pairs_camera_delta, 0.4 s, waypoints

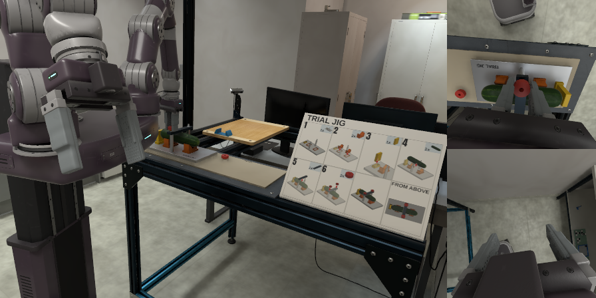R -155 11 432, 26 96 -7, -49 7 -87, 94. L -218 -90 1380, -4 95 31, -76 -23 61, 30. Base. Camera 477, 4 -95 -31

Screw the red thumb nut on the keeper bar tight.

R: position x=+0 y=+0 z=+0 rotation rx=+0.1 ry=+0.0 rz=+0.0 | L: position x=+0 y=-1 z=+0 rotation rx=-2.1 ry=+48.7 rz=+15.9 grip=-10
